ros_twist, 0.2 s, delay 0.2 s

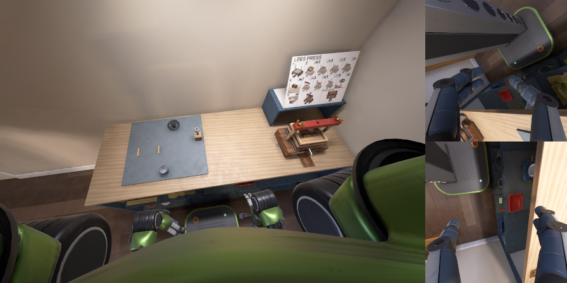R 128 -215 903, 25 0 -97, 97 0 25, 126, tips 0 -75 146, 12 74 147, -12 74 147. L 108 153 918, -32 -47 -82, 60 57 -56, 44, tips 0 31 146, 12 -30 147, -12 -30 147. Base. Head -9 60. Camera 94 -12 1726, 49 -7 -87, -15 -99 0

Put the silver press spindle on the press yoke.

right_twist: {linear: {x: 0.127, y: 0.023, z: -0.017}, angular: {x: 0.03, y: -0.23, z: 0.42}}
right_gripper: {position: 0.122}
right_thumb: {thumb_x: 0.000, thumb_y: 0.037, thumb_z: 0.000}
right_index: {index_x: 0.000, index_y: -0.037, index_z: 0.000}
right_middle: {middle_x: 0.000, middle_y: -0.037, middle_z: 0.000}
left_twist: {linear: {x: -0.001, y: 0.005, z: -0.001}, angular: {x: 0.00, y: 0.00, z: 0.00}}
left_gripper: {position: 0.044}
left_thumb: {thumb_x: 0.000, thumb_y: 0.000, thumb_z: 0.000}
left_index: {index_x: 0.000, index_y: 0.000, index_z: 0.000}
left_middle: {middle_x: 0.000, middle_y: 0.000, middle_z: 0.000}
cmd_vel: {linear: {x: 0.000, y: 0.000}, angular: {z: 0.00}}
head: {pan: 0.00, tilt: 0.00}
